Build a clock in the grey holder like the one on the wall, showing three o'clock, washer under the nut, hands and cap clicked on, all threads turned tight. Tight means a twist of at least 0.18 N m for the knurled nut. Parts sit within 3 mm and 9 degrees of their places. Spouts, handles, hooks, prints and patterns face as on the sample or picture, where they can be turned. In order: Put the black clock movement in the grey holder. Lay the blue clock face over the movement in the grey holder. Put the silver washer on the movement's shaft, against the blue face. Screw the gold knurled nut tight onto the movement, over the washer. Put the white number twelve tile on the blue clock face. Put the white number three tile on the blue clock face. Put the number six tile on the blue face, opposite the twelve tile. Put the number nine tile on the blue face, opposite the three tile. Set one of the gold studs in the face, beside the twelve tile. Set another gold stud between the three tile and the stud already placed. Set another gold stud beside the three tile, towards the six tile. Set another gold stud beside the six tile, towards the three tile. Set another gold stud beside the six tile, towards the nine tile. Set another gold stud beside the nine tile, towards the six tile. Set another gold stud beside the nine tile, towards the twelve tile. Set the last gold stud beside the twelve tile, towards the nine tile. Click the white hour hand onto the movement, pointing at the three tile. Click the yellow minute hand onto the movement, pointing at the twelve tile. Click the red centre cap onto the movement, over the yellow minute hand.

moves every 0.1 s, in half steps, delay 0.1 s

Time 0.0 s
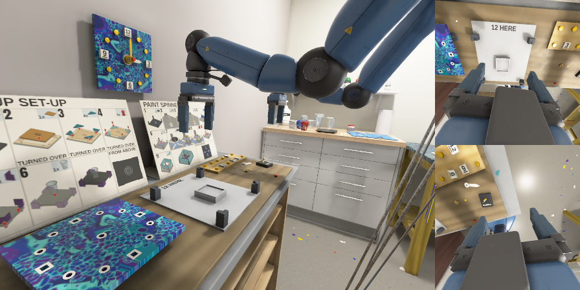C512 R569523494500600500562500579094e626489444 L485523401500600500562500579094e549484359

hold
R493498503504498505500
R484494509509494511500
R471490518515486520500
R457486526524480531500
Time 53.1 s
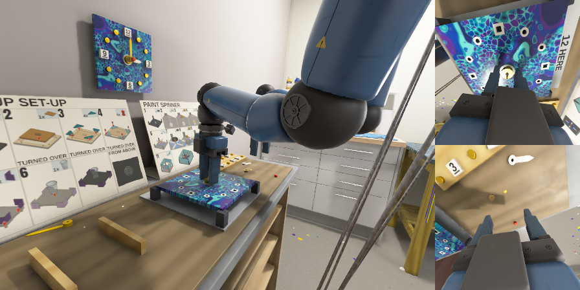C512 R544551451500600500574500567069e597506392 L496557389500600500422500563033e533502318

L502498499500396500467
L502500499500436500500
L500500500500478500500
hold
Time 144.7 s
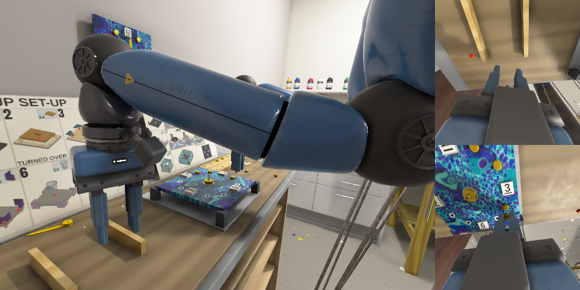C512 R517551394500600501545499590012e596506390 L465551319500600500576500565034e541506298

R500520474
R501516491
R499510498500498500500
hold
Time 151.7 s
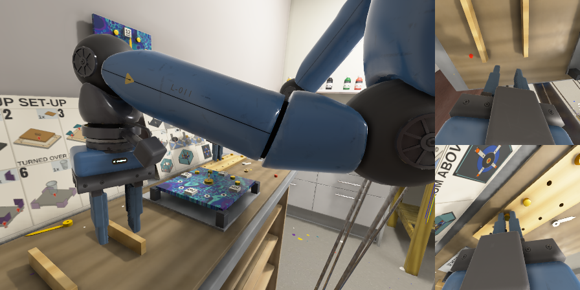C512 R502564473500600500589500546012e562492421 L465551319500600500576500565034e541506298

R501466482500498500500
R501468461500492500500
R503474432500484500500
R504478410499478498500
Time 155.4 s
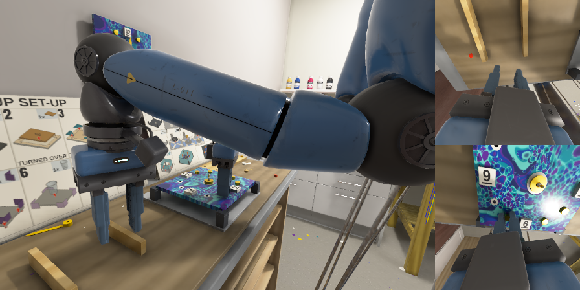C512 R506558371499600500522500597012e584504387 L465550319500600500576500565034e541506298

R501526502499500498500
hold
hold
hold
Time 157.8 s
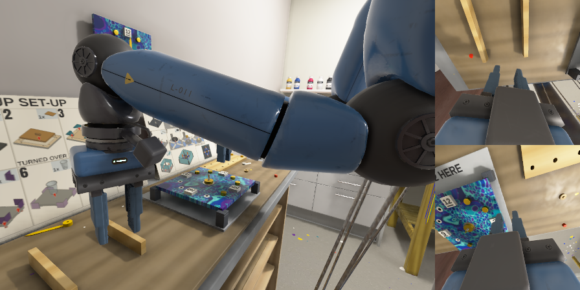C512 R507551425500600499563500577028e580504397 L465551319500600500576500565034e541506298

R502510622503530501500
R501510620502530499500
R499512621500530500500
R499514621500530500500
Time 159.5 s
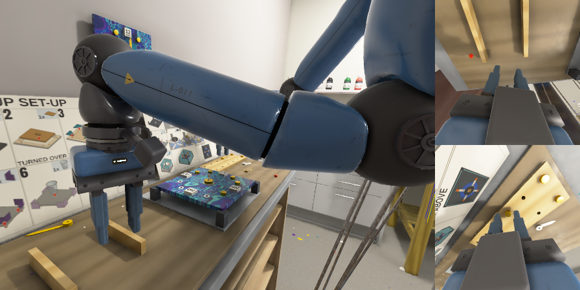C512 R508562483500600500593500538028e563490427 L465551319500600500576500565034e541506298

R501520497
R500516500
R500510500
hold
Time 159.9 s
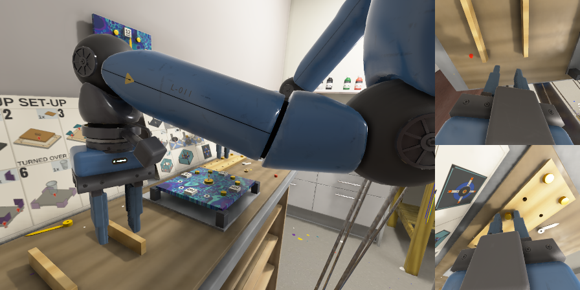C512 R508566483500600500593500538028e563489427 L465551319500600500576500565034e541506298

hold
R500498500500500500472
hold
hold
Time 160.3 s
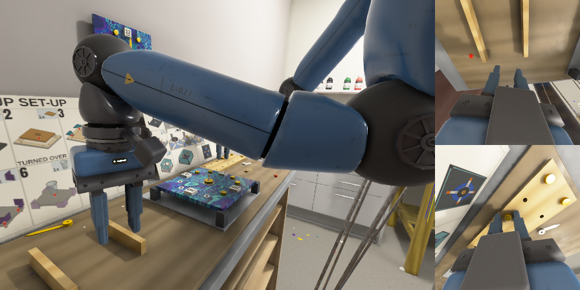C512 R508566483500600500593500538019e563489427 L465551319500600500576500565034e541506298

hold
hold
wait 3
R500492500
R500484500
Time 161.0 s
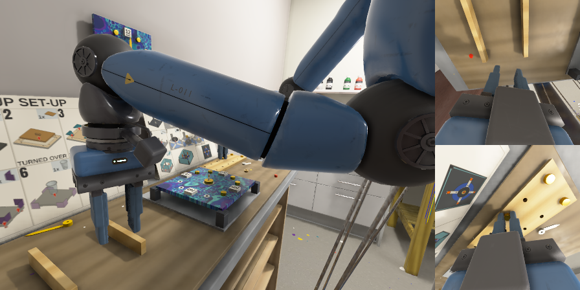C512 R508566483500600500593500538013e563489427 L465551319500600500576500565034e541506298

R500476500
R500470496
R501466480500498500500
R497466460500494500500
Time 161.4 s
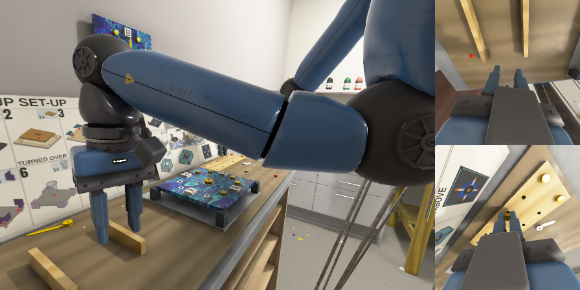C512 R508560482500600500593500538013e564491425 L465551319500600500576500565034e541506298

R492470432500486500500
R491472409500480500500
R490474394500478500500
R488476386498476501500
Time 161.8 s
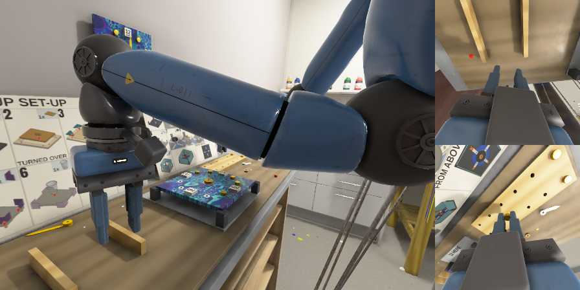C512 R506554466500600501588500548013e569498413 L465551319500600500576500565034e541506298

R489480382497474499500
R489482382499474498500
R488484384500474500500
R488486384498474501500
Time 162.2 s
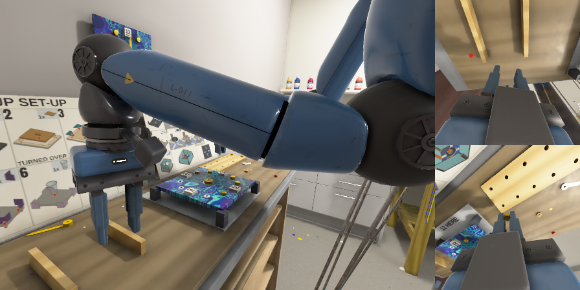C512 R503549440500600501577499564013e574502402 L465551319500600500576500565034e541506298

R489488382497474499500
R488490380497474499500
R486492380498476501500
R487494382498476501500
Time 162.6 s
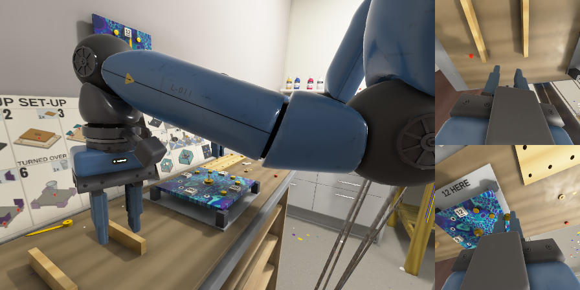C512 R501546414500600500563500578013e577503395 L465551319500600500576500565034e541506298

R487498382500474500500
R486500380500474500500
R487506382497474499500
R487514389497476499500
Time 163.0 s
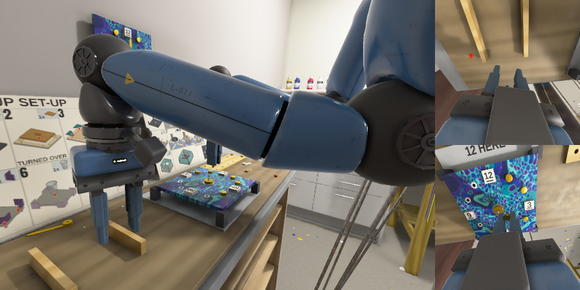C512 R498546388500600501547499588013e576503389 L465551319500600500576500565034e541506298

R490522405498478501500
R492528426498482501500
R494530457498488501500
R498528484
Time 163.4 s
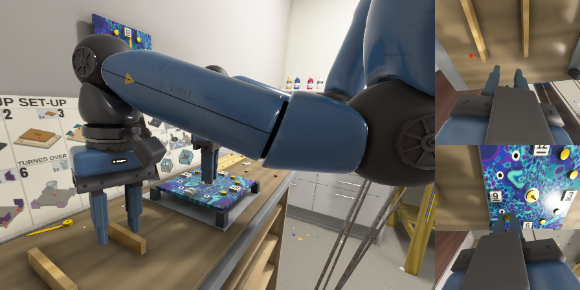C512 R496551369500600500533500595013e573502385 L465551319500600500576500565034e541506298

R498520496500498500500
R500510500
hold
R500500500
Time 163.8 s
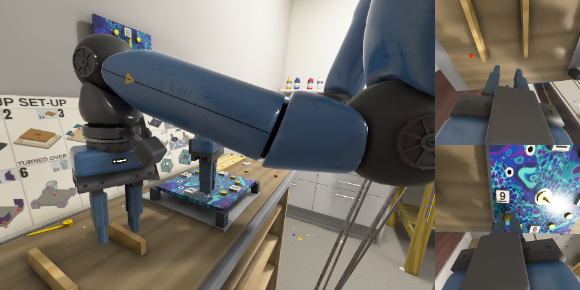C512 R496555368500600500531500595013e574502385 L465551319500600500576500565034e541506298

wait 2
R500500500
R502502499
R502508499
R500512500
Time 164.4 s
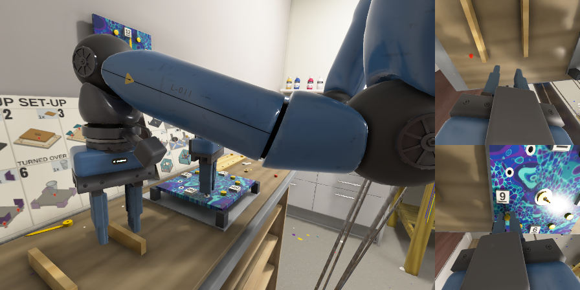C512 R496555368500600500531500595013e574502384 L465551319500600500576500565034e541506298

R500514500
R500516500
R500516500
R500518500
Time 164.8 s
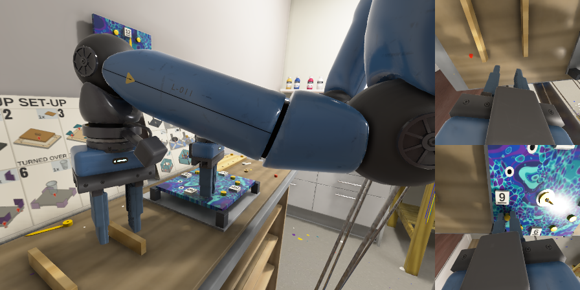C512 R496558368500600500531500595013e574502385 L465551319500600500576500565034e541506298

R500522500
R500526500
hold
hold
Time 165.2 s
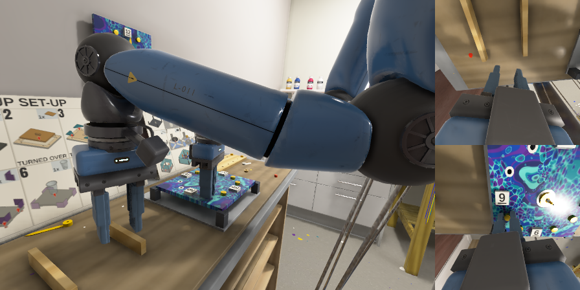C512 R496558368500600500531500595013e573502384 L466550319500600500576500565034e541506298

hold
R500514500
R500502500499500498510
R500500500
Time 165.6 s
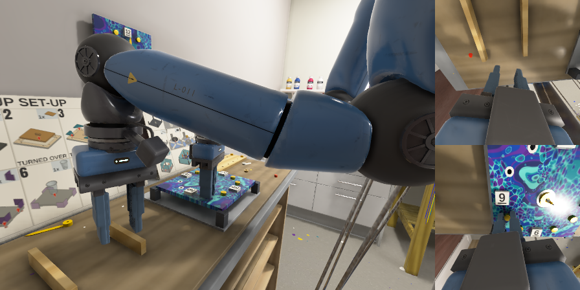C512 R496558368500600500531500595013e574502384 L465551319500600500576500565034e541506298

hold
hold
hold
hold
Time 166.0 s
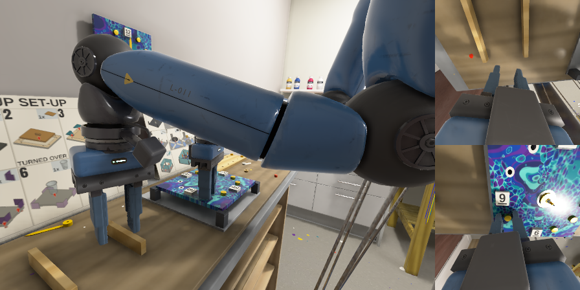C512 R496558368500600500531500595023e574502385 L465551319500600500576500565034e541506298

R500496500
R501484502
R504470509500502500500
R512464534500508500500
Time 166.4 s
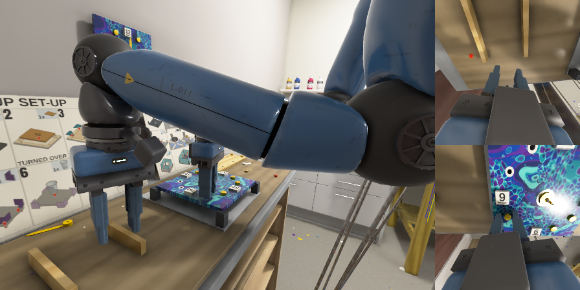C512 R496555369500600500531500595023e574502385 L465551319500600500576500565034e541506298

R518466562500516500500
R524474587500524500500
R529482605500528500500
R530488611500530500500
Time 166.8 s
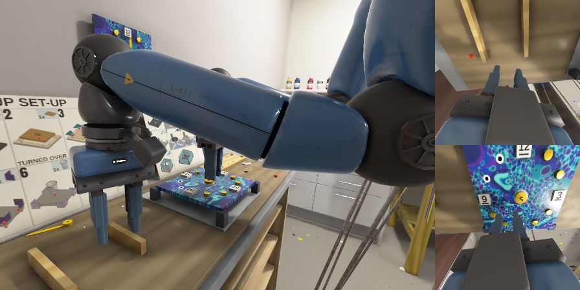C512 R500549384500600500544500590023e580504389 L465551319500600500576500565034e541506298

R531494613500530500500
R532500612502530499500
R532502612502532499505
R531504615502532499500
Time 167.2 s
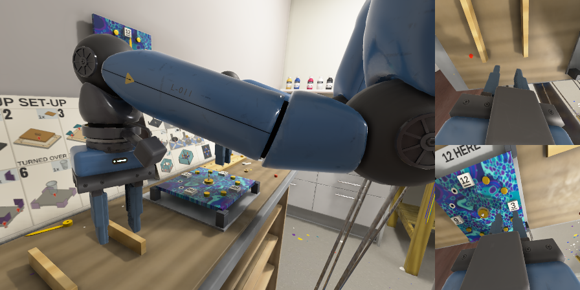C512 R507548409500600499564501577023e584505394 L465551319500600500576500565034e541506298

R531506615502530499500
R531506615502530499500
R531508615502532499500
R531510615502532499500
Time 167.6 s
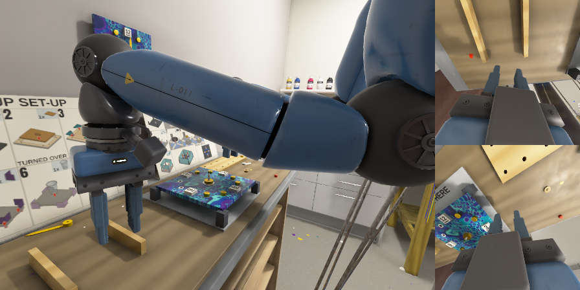C512 R515549434500600499580501560028e584504399 L465551319500600500576500565034e541506298

R531512615502530499500
R529512614502530499500
R531514613502530499500
R531516615502530499500
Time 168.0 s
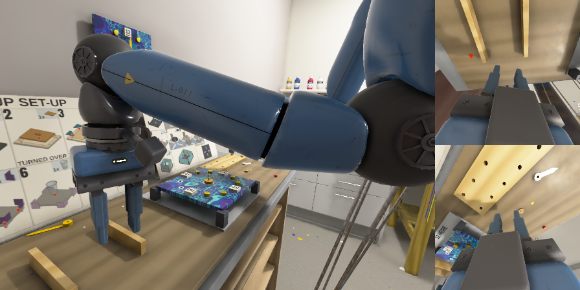C512 R522551458500600499592500539028e580502408 L465551319500600500576500565034e541506298

R531516615502532499500
R528518612503532501500
R528522607503530501500
R525522593502524499500
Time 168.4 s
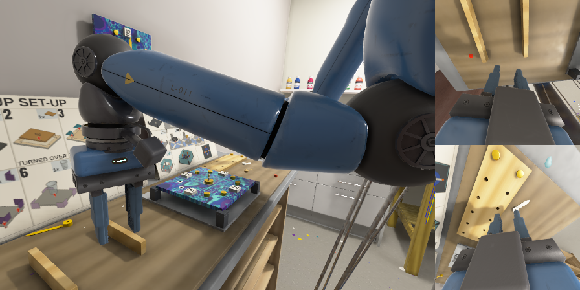C512 R529556483500600499599500516028e577497421 L465551319500600500576500565034e541506298

R519522574502520499500
R512522545502512499500
R505520522
R500512506500502500500
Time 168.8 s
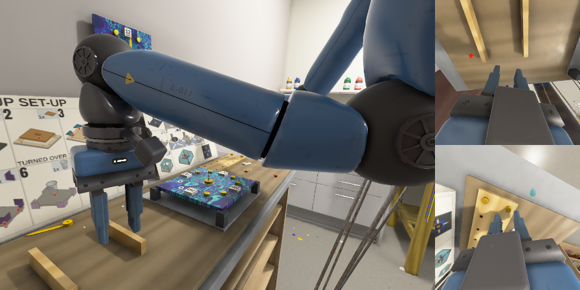C512 R533561496500600500600500504028e575493430 L465551319500600500576500565034e541506298

hold
hold
R500500500
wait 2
R500508500
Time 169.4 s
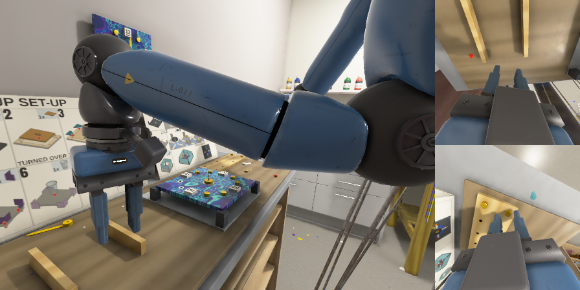C512 R533562497500600500600500503028e574493430 L465551319500600500576500565034e541506298

R502518499
R502520499
R500516500
R500508500
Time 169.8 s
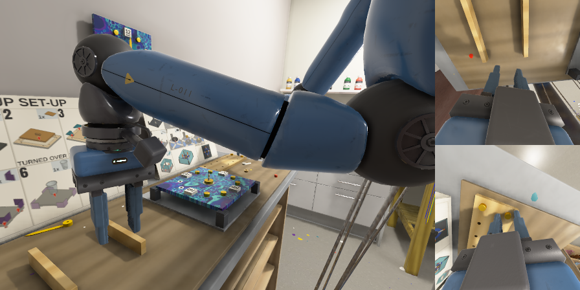C512 R533566497500600499600500503028e574492430 L465551319500600500576500565034e541506298

hold
hold
R500500500501500502472
hold
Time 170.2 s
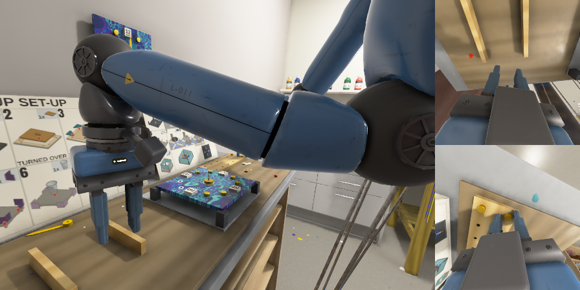C512 R533566497500600500600500503028e574493430 L465551319500600500576500565034e541506298

hold
hold
hold
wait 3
R500492500
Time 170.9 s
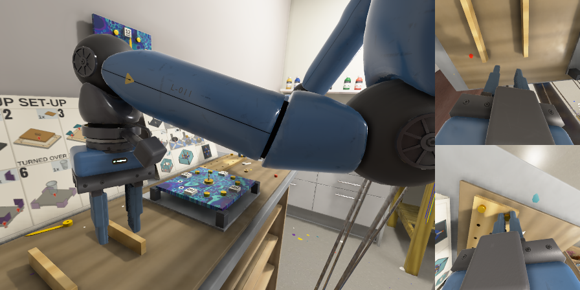C512 R533566497499600500600501503013e574493430 L465551319500600500576500565034e541506298

R500484500
R500476500
R498470496
R492468481500498500500
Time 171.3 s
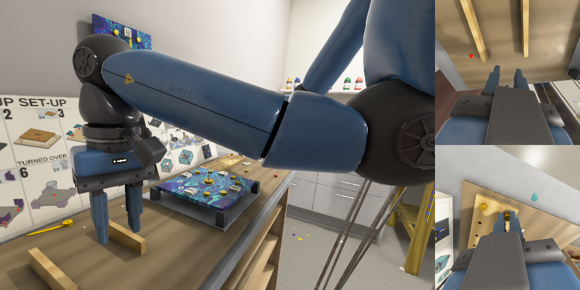C512 R533562497499600500600501503013e575493429 L465551319500600500576500565034e541506298

R484470461499494498500
R472474436499488498500
R461480414500482500500
R454484402500478500500
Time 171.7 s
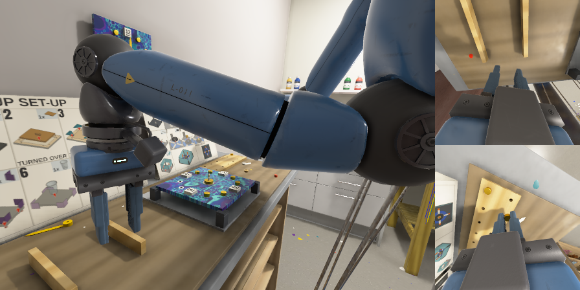C512 R528556486500600500600500510013e576497420 L465551319500600500576500565034e541506298

R452484397500478500500
R453486394498478501500
R453490394498478501500
R450492393498476501500
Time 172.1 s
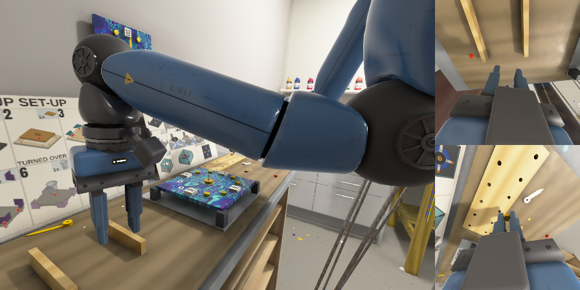C512 R517553463500600500596500527013e577501409 L465551319500600500576500565034e541506298

R451492395498476501500
R453492394500478500500
R450492393500478500500
R450494393498478501500
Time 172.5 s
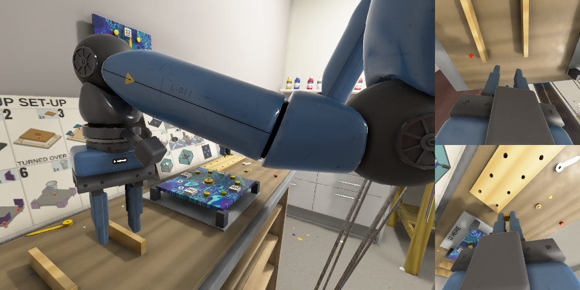C512 R506551440500600501590500543013e576502401 L465551319500600500576500565034e541506298

R450496393498478501500
R450496393498478501500
R451498395498478501500
R451498395498476501500
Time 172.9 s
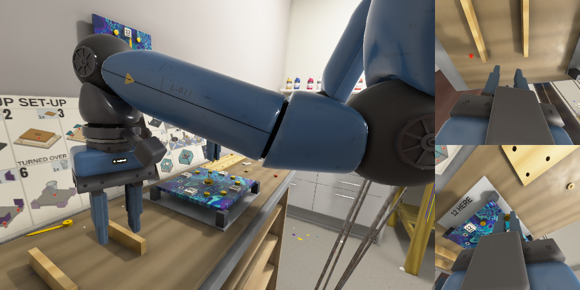C512 R495550416500600500581500558013e571501396 L465551319500600500576500565034e541506298

R451498395500476500500
R451500395500478500500
R452504398498478501500
R458508413498480501500
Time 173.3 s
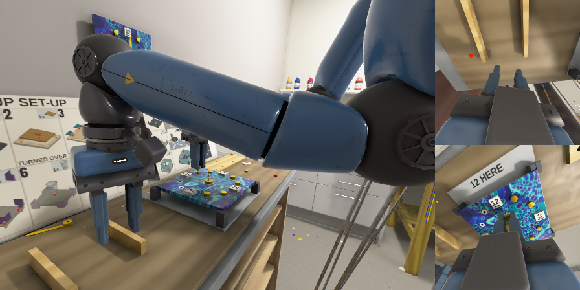C512 R484551393500600501570499572013e563498390 L465551319500600500576500565034e541506298

R468510431498484501500
R479512454498490501500
R488516477
R497514493500498500500
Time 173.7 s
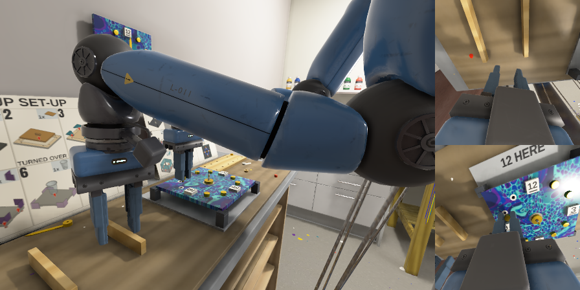C512 R478553379500600500562500578013e557496386 L465551319500600500576500565034e541506298

R499508498
hold
hold
hold
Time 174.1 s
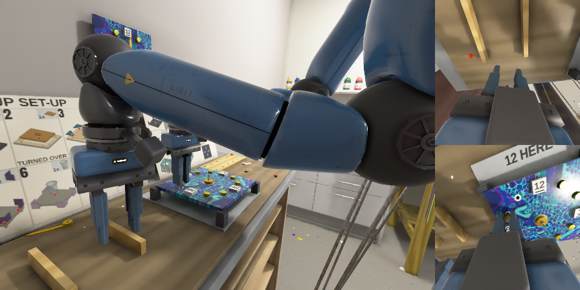C512 R477555379500600500561500579013e557495386 L465551319500600500576500565034e541506298

R501500502
R501502502
R501508502
R501512502
R500512500
